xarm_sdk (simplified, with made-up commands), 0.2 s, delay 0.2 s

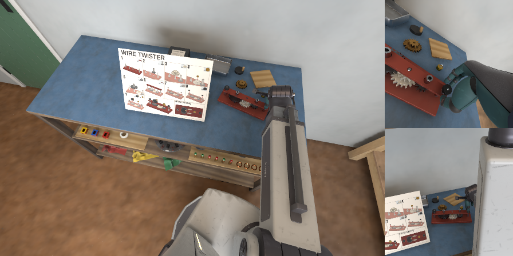R 635 194 919, -1 -1 -100, 100 3 -1, 30, tips 15 25 122, 24 70 123, 6 70 122, -9 30 74, -18 31 65. Base. Head 34 63. Camera 6 207 1663, 37 26 -89, 57 -82 0
arm.set_servo_cartesian([635.3, 194.1, 918.6, -179.3, 0.7, 92.0])
arm.set_gripper_position(274)
arm.move_thumb(14.6, 25.1, 121.8)
arm.move_index(24.0, 69.9, 122.8)
arm.move_middle(5.7, 70.2, 122.3)
arm.move_ring(-8.6, 30.0, 74.5)
arm.move_little(-17.5, 31.2, 65.2)
base.move(0.0, 0.0, 0.0)
head.move(34.5, 63.0)

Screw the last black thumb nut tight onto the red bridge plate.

arm.set_servo_cartesian([636.5, 193.5, 918.8, -179.7, 0.2, 139.0])
arm.set_gripper_position(271)
arm.move_thumb(14.7, 25.4, 121.9)
arm.move_index(24.0, 69.3, 122.8)
arm.move_middle(5.7, 70.3, 122.2)
arm.move_ring(-8.6, 30.7, 76.8)
arm.move_little(-17.6, 32.3, 70.5)
base.move(0.0, 0.2, 0.0)
